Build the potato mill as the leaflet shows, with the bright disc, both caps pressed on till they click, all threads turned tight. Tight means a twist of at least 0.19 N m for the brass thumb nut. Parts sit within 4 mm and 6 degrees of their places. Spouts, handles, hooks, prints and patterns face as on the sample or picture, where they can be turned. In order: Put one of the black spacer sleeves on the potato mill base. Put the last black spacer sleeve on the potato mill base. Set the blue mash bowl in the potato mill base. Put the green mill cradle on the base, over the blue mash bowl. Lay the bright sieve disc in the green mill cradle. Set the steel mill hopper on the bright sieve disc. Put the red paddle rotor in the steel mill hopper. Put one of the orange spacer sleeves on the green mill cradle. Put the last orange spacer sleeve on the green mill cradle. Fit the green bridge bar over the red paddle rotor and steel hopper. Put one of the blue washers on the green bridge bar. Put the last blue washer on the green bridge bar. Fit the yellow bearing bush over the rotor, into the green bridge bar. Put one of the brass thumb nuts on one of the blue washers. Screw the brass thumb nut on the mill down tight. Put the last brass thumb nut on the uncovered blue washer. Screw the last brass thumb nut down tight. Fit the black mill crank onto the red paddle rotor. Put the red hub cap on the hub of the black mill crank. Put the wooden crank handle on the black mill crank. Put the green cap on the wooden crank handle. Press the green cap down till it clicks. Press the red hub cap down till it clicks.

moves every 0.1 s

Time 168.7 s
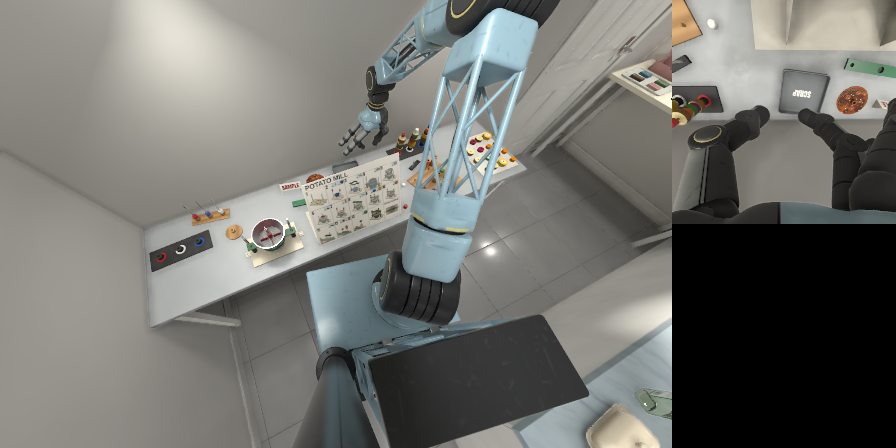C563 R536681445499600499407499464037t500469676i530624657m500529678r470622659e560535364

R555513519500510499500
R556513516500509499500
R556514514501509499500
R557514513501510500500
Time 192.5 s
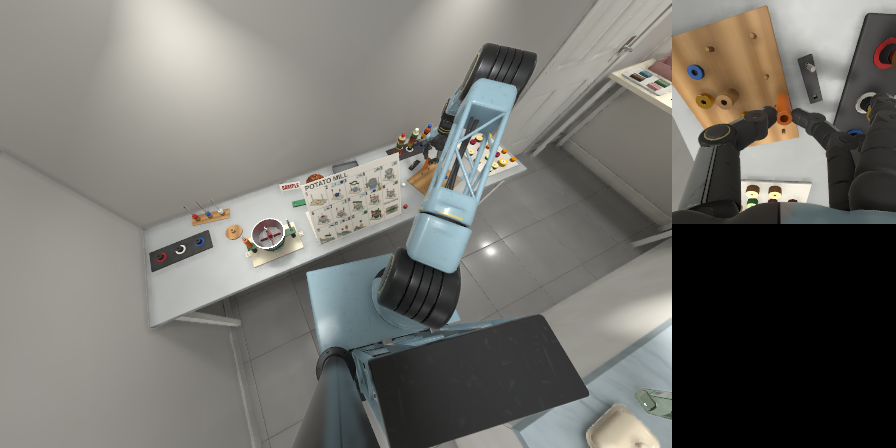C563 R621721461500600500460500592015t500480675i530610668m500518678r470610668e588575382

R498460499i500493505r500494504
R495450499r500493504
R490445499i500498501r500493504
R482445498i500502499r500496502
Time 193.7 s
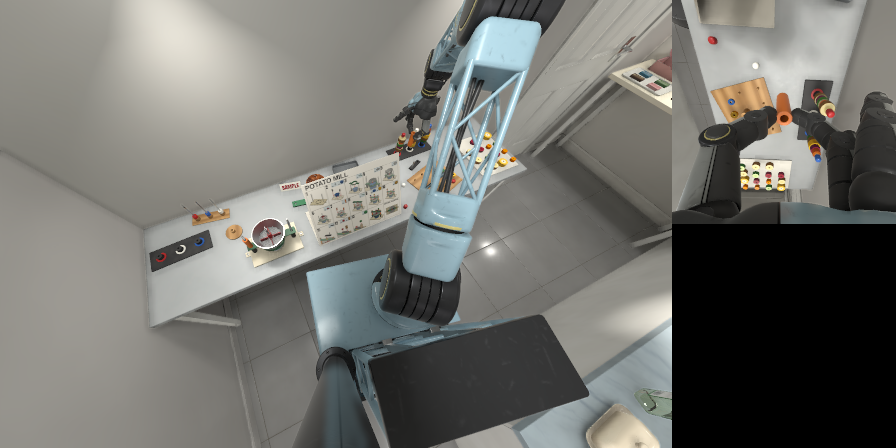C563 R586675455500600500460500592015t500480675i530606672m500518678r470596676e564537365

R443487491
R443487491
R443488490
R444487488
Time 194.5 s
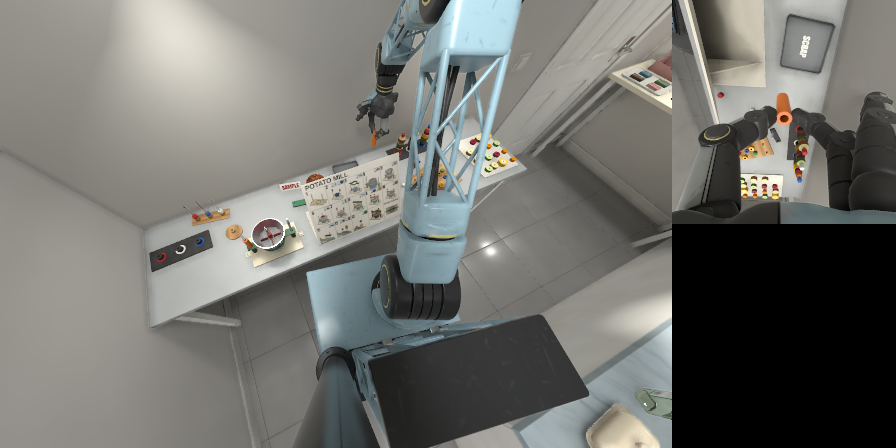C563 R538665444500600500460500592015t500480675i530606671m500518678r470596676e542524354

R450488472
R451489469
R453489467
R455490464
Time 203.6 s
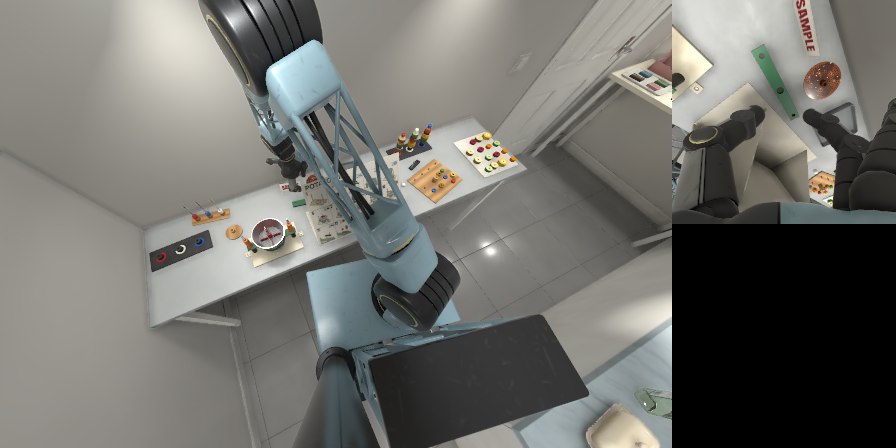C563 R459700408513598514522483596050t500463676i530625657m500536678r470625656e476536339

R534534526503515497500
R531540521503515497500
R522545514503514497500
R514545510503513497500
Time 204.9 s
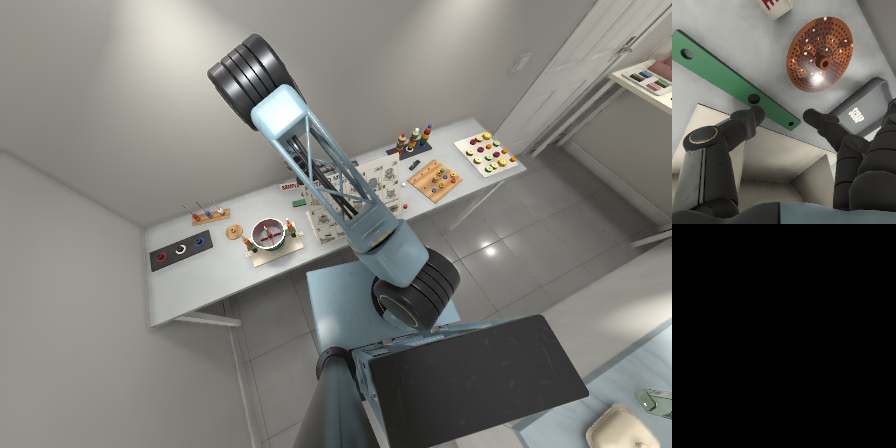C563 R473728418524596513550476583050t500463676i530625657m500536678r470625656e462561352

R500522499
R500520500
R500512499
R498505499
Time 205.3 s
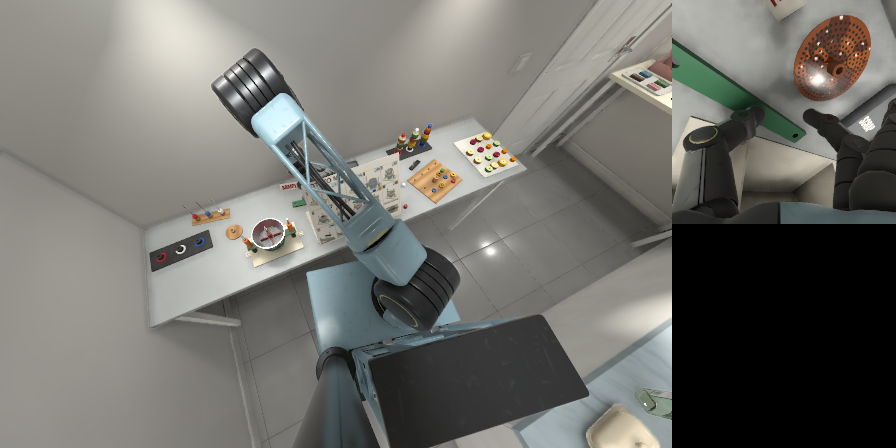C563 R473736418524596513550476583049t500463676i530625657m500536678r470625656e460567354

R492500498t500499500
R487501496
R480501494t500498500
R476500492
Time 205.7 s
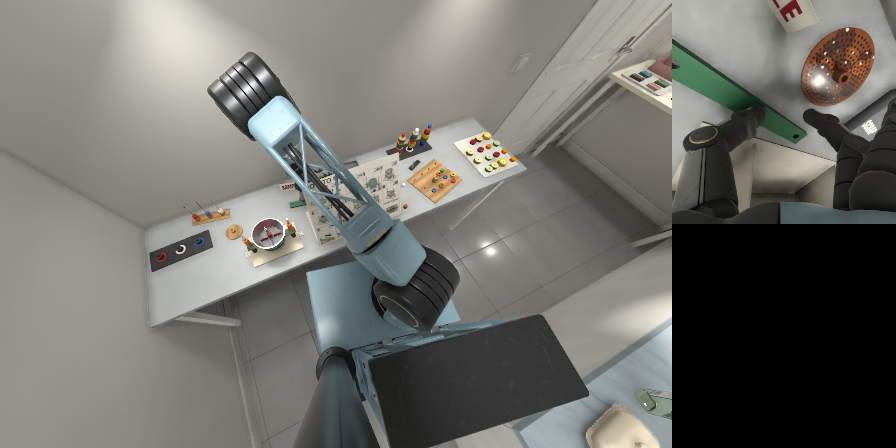C563 R470736417524596513550476583048t500464676i530625657m500536678r470625656e458568352

R473500491
R472500491t500497500
R472501491
R472501491
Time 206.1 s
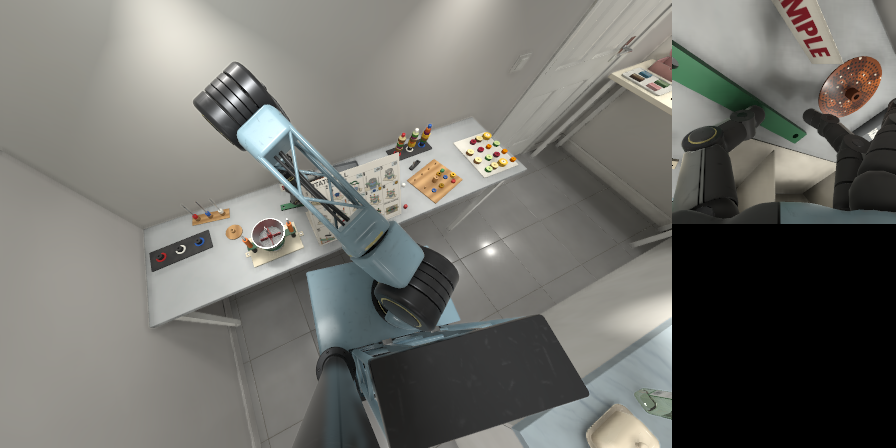C563 R457736413524596513550476583050t500463675i530625657m500536678r470625656e452570347

R473500491
R472500492t500497501e490504489
R472500492e490505490
R472501491e490505489
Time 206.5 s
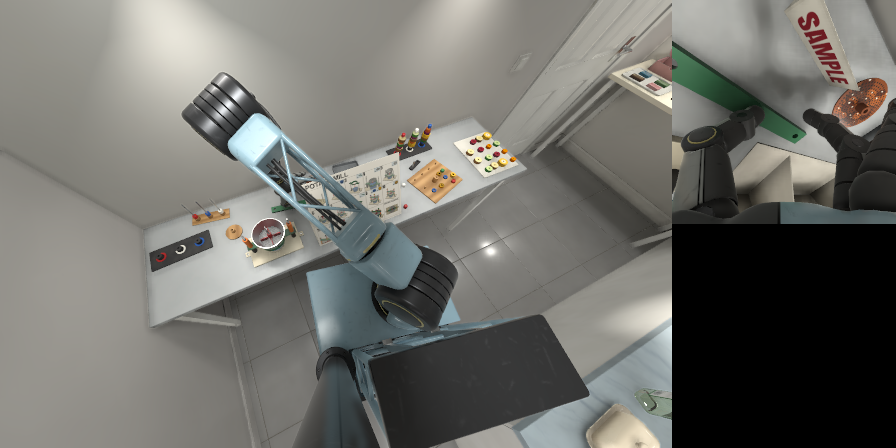C563 R446736410524596513550476583050t500462676i530625657m500536678r470625656e448571342

R471500491
R472501491
R472501491
R473501491
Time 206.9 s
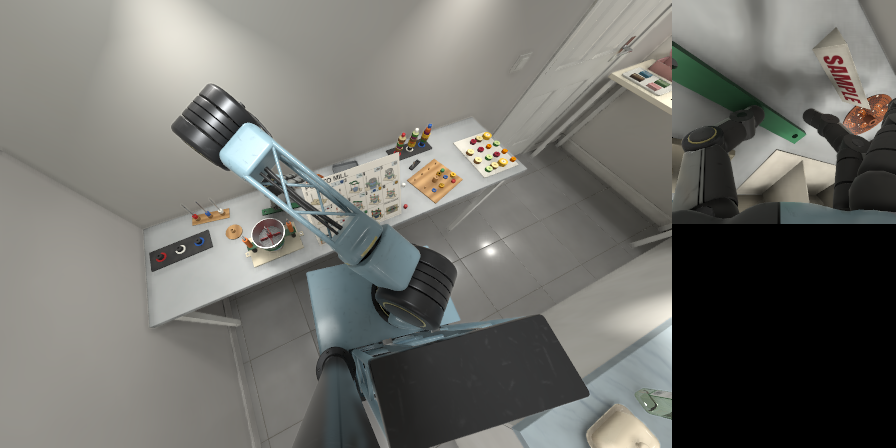C563 R435735406524596513550476583050t500462676i530625657m500536678r470625656e443573337

R472501492
R474501492t500498501
R478501493
R483500495
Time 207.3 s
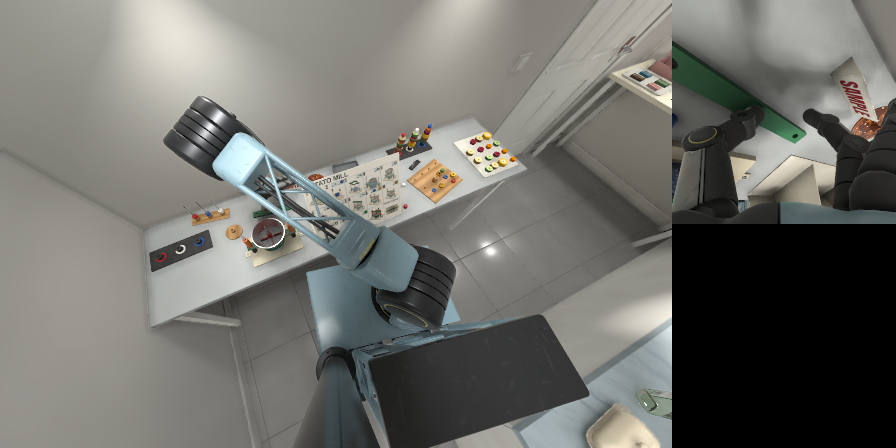C563 R425735403524596513550476583050t500463676i530625657m500536678r470625656e440576333

R491499498
R498497499
R501491500
R501485500500498501500t500499500
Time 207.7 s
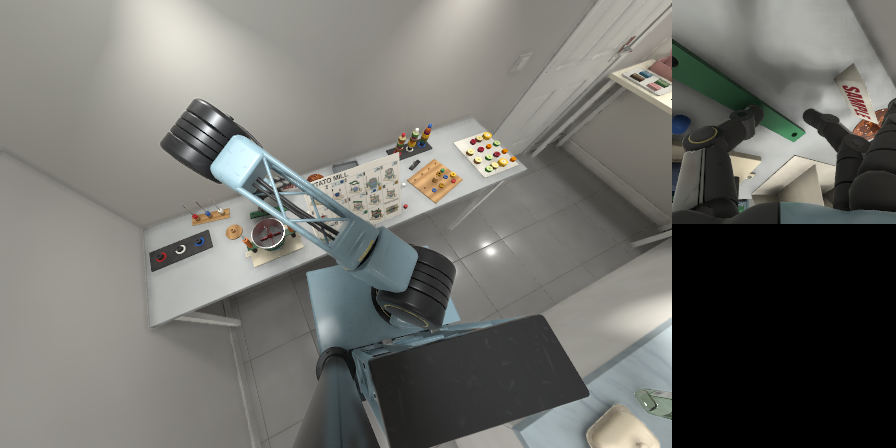C563 R422734402524596513550476583051t500461677i530625657m500536678r470625656e439575332

R499485498498487503500t500501500
R498488495496476506500t500501499
R498494492494470508500
R496497491493469508500
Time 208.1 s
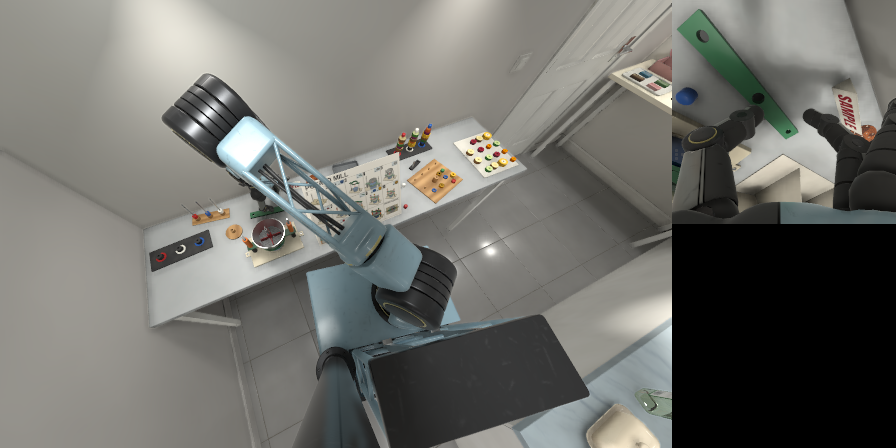C563 R421729401514598514527482595051t500462676i530625657m500536678r470625656e447566336

R495501489492468507500t500501500
R494502490491469506500
R496502491491473505500
R497501494492478504500
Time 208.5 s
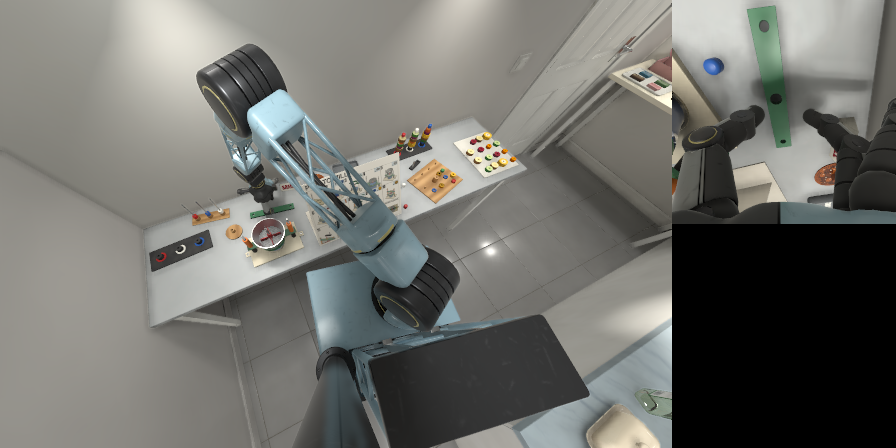C563 R419730397503600508490492599050t500462676i530625657m500536678r470625656e460562350

R498501496495486502500
hold
hold
hold
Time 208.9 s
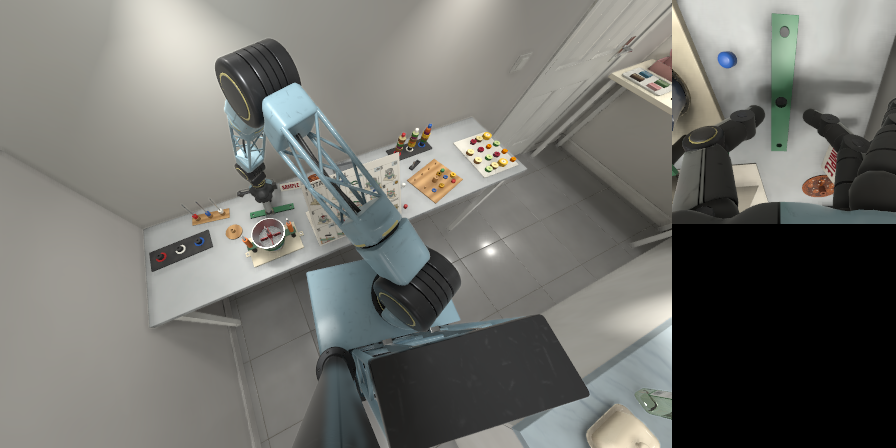C563 R418730395500600503474497596050t500463676i530625657m500536678r470625656e464562354

hold
hold
Rt500499500
Rt500492503m500508502
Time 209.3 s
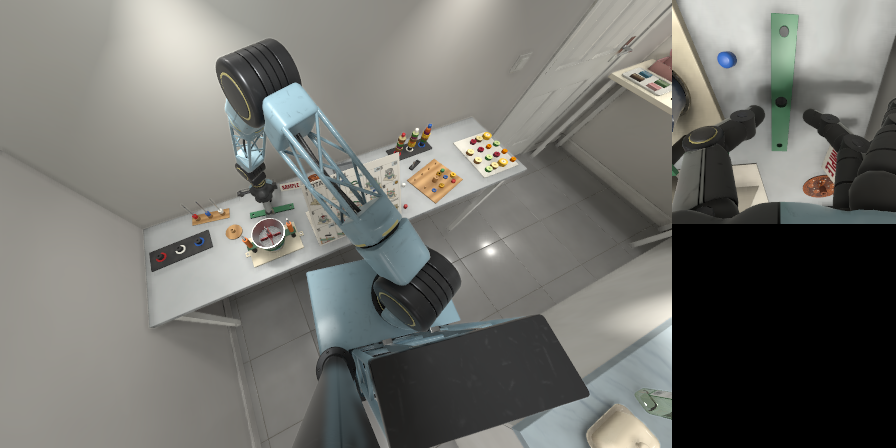C563 R418730395500600502474498597050t500462676i530625657m500536678r470625656e464562354

Rt500474505m500526504
Rt500457503m500543502
Rt500452498m500544498
Rt500466495m500532495
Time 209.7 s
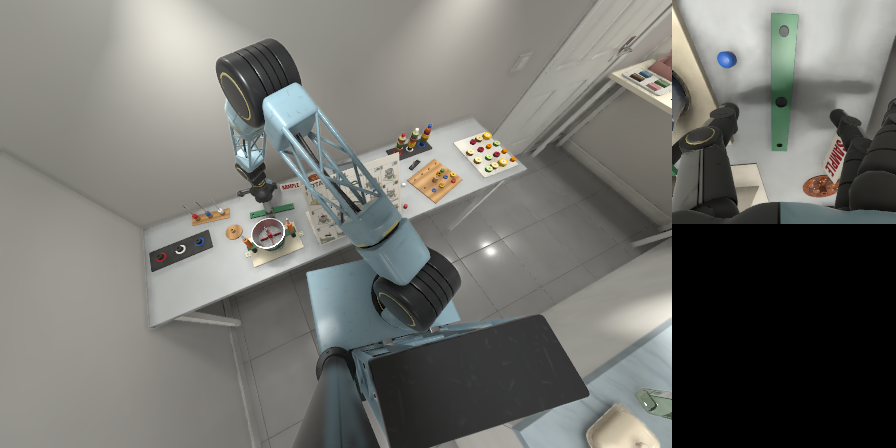C563 R418730395500600502474498597124t500427681i530625657m500574682r470625656e464562354

Rt500482495
Rt500492497m500507498
hold
Rt500499499m500498500
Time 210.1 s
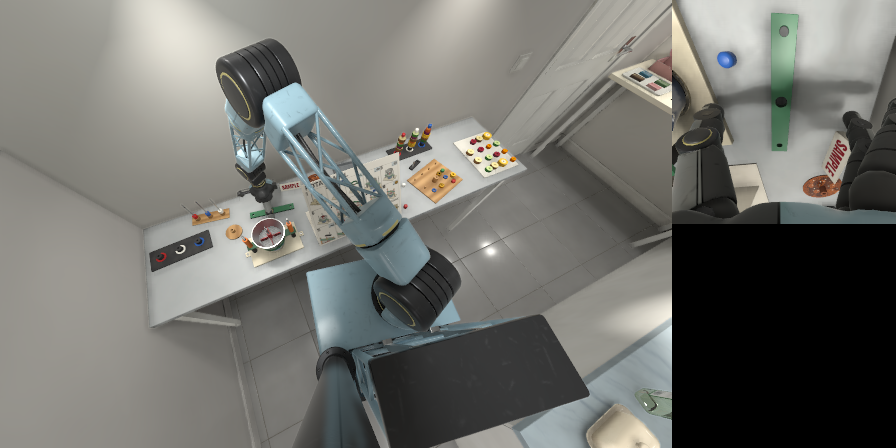C563 R418730395500600502474498597152t500408676i530625657m500591678r470625656e464562354

Rt500504499m500493500
Rt500508499m500490500
Rt500510500m500490500
Rt500510500m500490500
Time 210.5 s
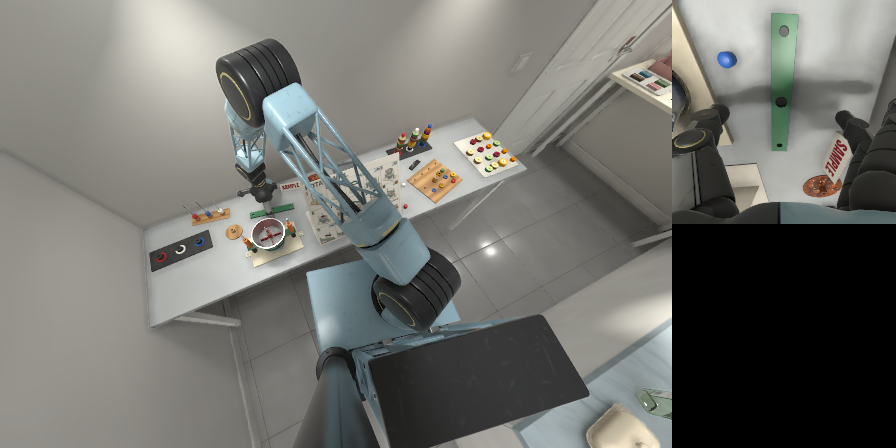C563 R418730395500600502474498597138t500417676i530625657m500579678r470625656e464562354

Rt500510500m500490500
Rm500489500
Rt500506500m500489500
Rt500506500m500488500
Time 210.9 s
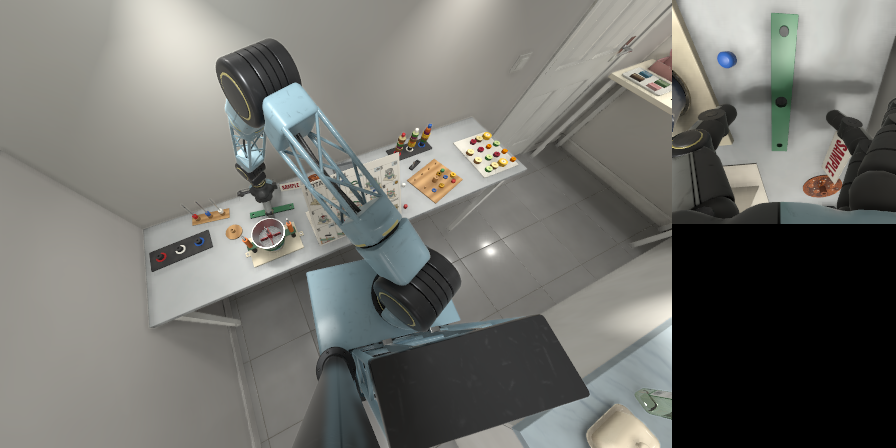C563 R418730395500600502474498597117t500426676i530625657m500566678r470625656e464562354

Rt500507500m500488500
Rt500508499m500488500
Rt500508499m500489500
Rt500508500m500489499
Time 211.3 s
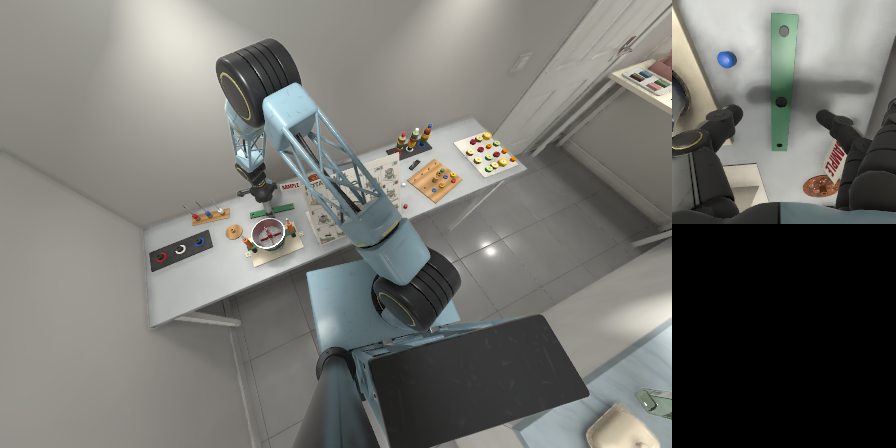C563 R418730395500600502474498597097t500433676i530625657m500554678r470625656e464562354

Rt500509500m500488494
Rt500510500m500488488
Rt500510500m500489485
Rt500510500m500490488
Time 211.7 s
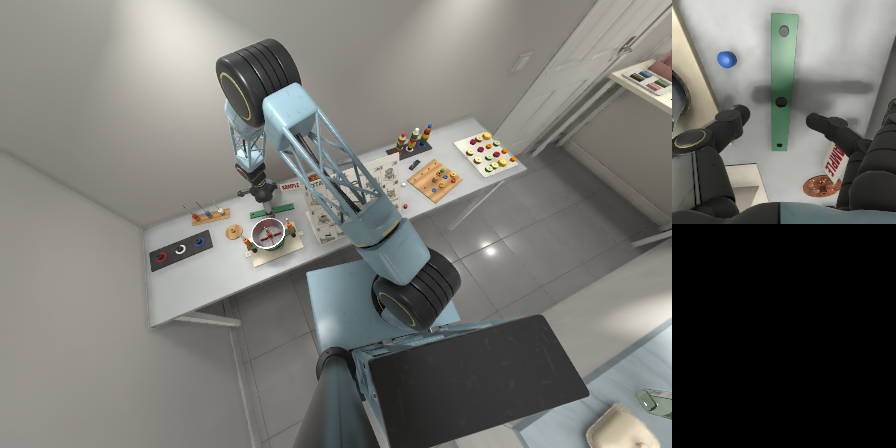C563 R418730395500600502474498597072t500443676i530625657m500538667r470625656e464562354

Rt500509499m500496493
Rt500510494m500497497
Rt500511489m500498499
Rt500511484
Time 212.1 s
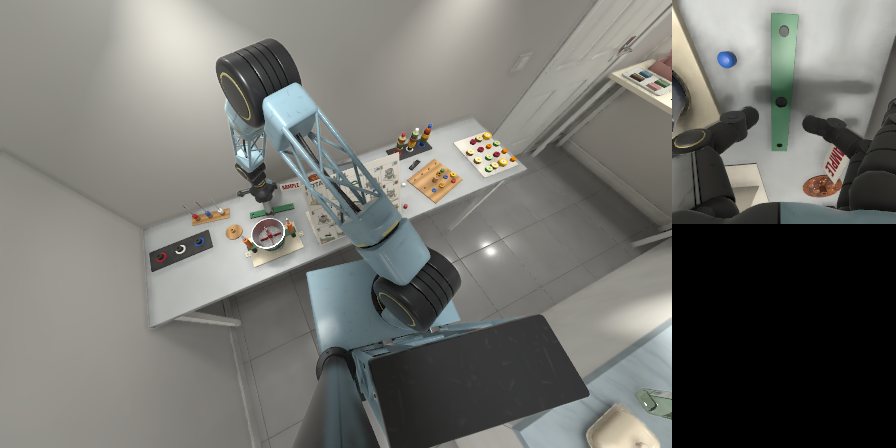C563 R418730395500600502474498597054t500455672i530625657m500533660r470625656e464562354

Rt500511487
Rt500506496m500497499r500499501
Rt500499504i500497503m500494498r500495504
Rt500496502i500500499m500500499r500500501
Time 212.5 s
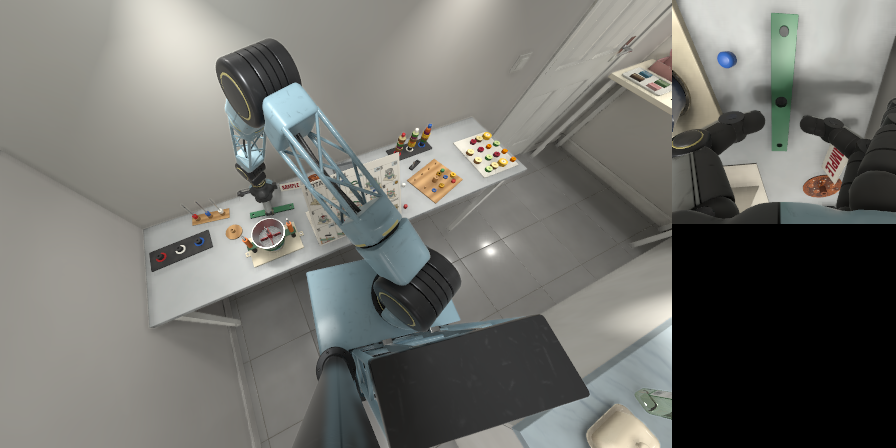C563 R418730395500600502474498597041t500464662i530624658m500528659r470623659e464562354

Rt500500497i500501499m500502501
R500501499t500503495i500502498m500503501
R500509499t500501499i500501500m500499500r500501500
R499519498t500502500i500494505m500494498r500495504
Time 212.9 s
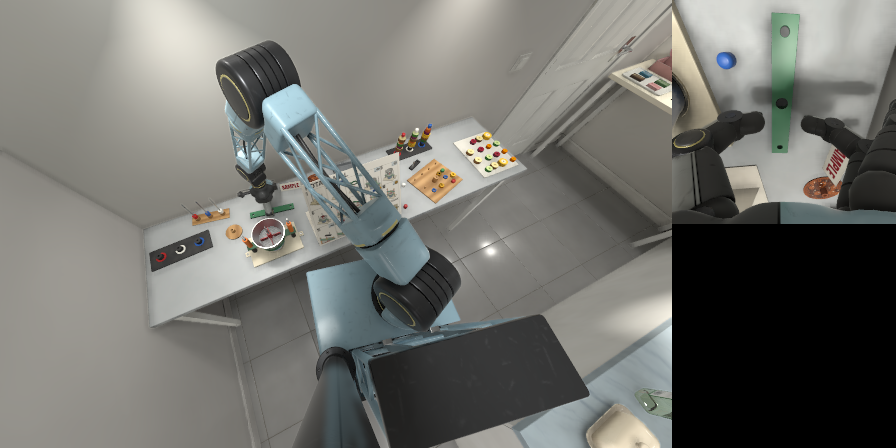C563 R418732395500600502474498597042t500465659i530625656m500530660r470624657e463563355

R499527498t500501499i500499500m500501500r500501500
R499529499t500500498m500499500r500501500
R500524499t500501498i500503497m500504501r500503497
R500516500i500506495
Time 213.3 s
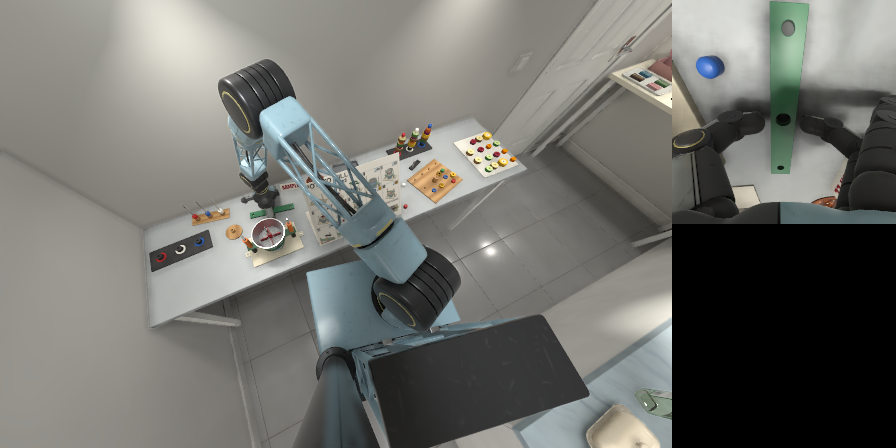C563 R418743394500600502474498597041t500465658i530618663m500530660r470623658e460571357

R500507500t500501500
hold
Rt500501501r500503497
Rr500503497
Rr500503497
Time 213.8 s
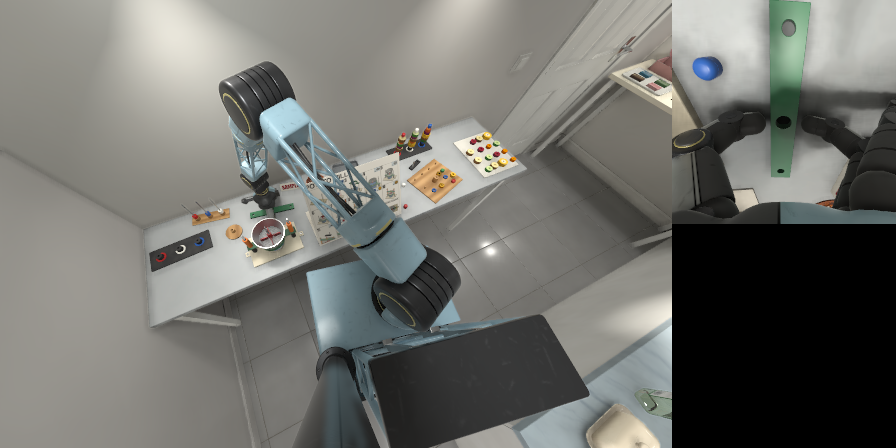C563 R418744395500600502474498597041t500466657i530624657m500531660r470619662e460573357

R500502500t500504501m500497501r500506495
Rt500505501m500495501
Rt500505501
R500502500m500495500
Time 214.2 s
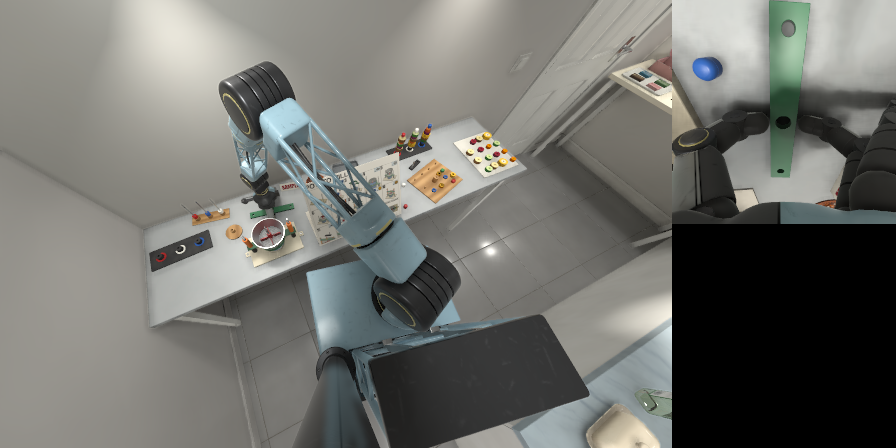C563 R418743395500600502474498597033t500471657i530624657m500527660r470624658e460573357

Rt500503500m500495500
Rm500495500
Rt500503500m500495500
Rt500500499m500497499
Rt500505498i500497502m500490495r500497503
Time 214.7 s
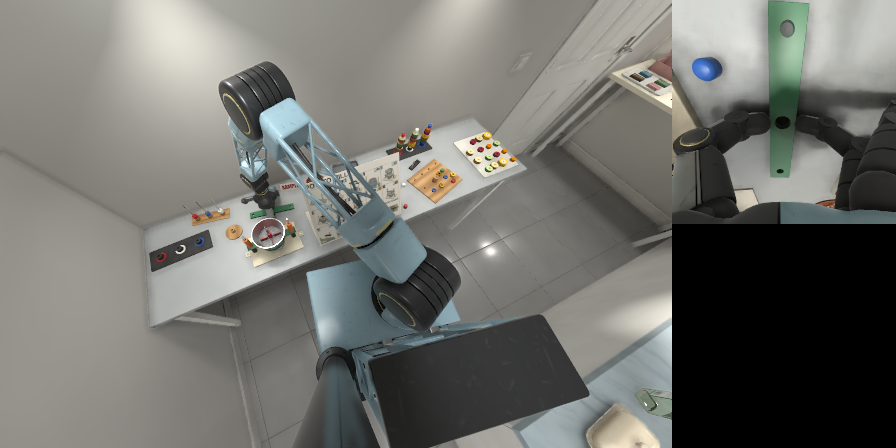C563 R418744395500600502474498597028t500472657i530624657m500523660r470624657e460573357

Rt500510496i500493506m500482491r500493506
Rt500511496i500492507m500481490r500491508
Rt500513495i500492506m500481490r500492507
R500499500i500492506m500481491r500492506
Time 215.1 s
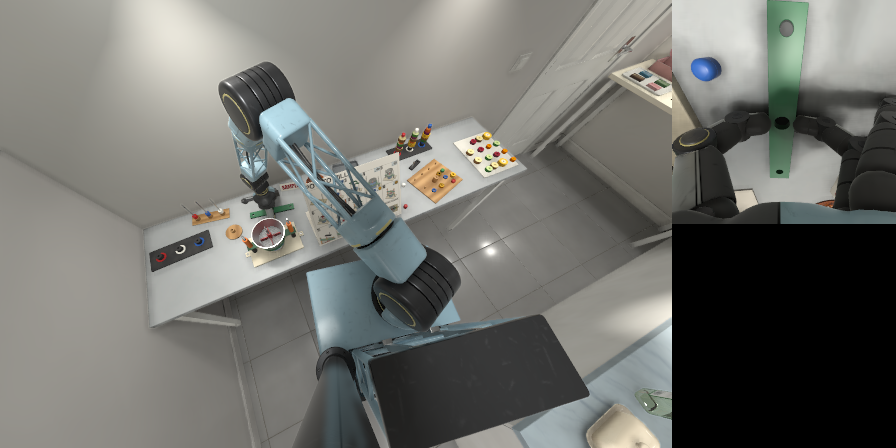C563 R418744395499600503474497597025t500473657i530617663m500521659r470617663e460573357

R501496499i500492506r500491506
R501489498i500492506r500492506
R501480499i500492505r500492505
R500467501499499500500i500494504r500492505
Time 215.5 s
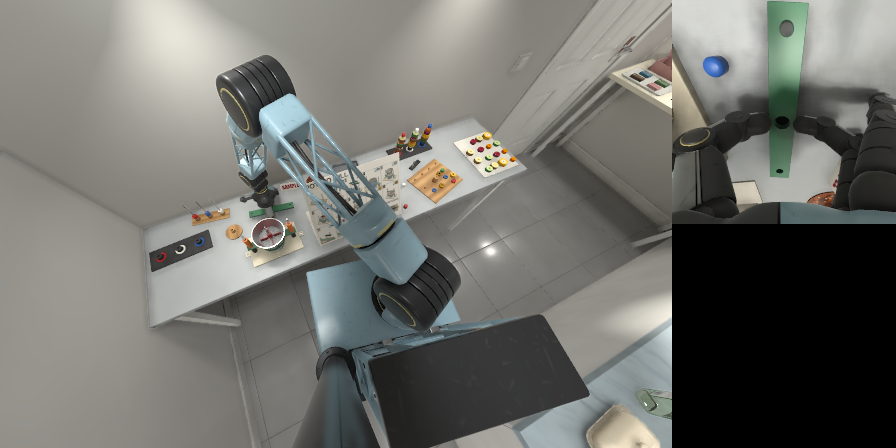C563 R418738394500600503474497597024t500473657i530608670m500521659r470608670e461569356

R500455501499498500500t500513494i500495503r500496502
R500445496499497500500i500494503r500495503
R502442489499496500500e522455485
R504445479499496500500i500496502r500495502e521456481
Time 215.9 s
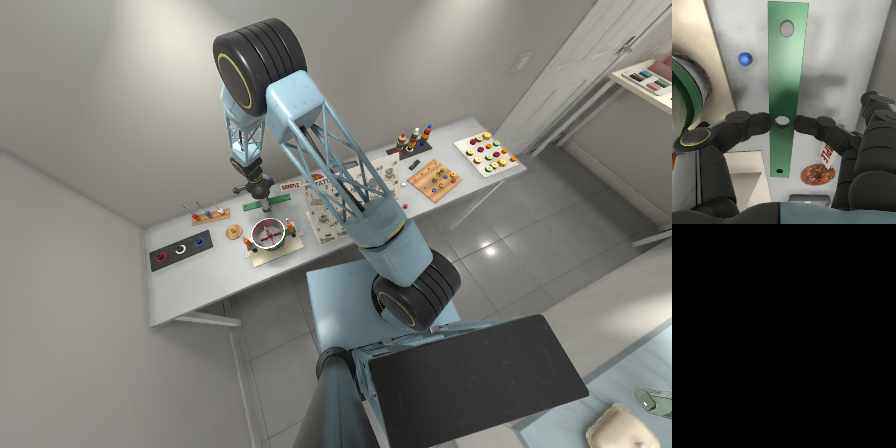C563 R418717392499600502470498595024t500473657i530602673m500521659r470602673e468554351

R507452469499497499500i500495502r500497501e518458475
R508460458499497499500
R509466452499496499500i500496502r500496502
R511469449499496499500i500496502r500495502
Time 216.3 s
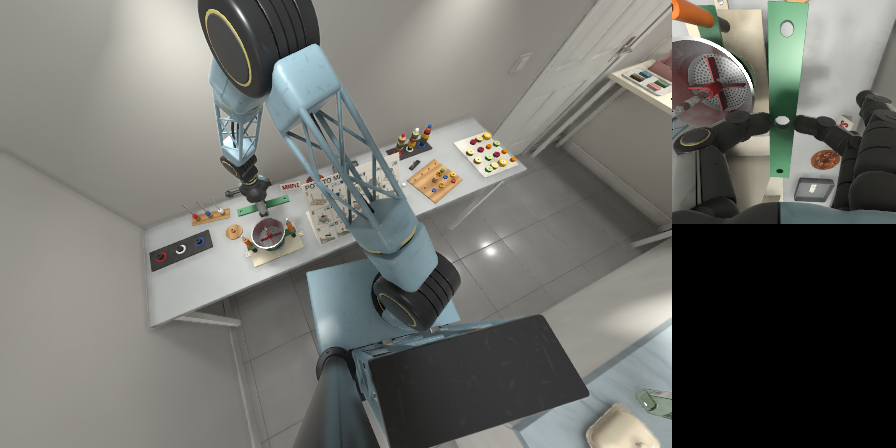C563 R421703378499600501466498594024t500473657i530597675m500521659r470600674e474538340

R511470448499496499500
R510473449499497499500
R509478452499497499500
R508489462499497499500
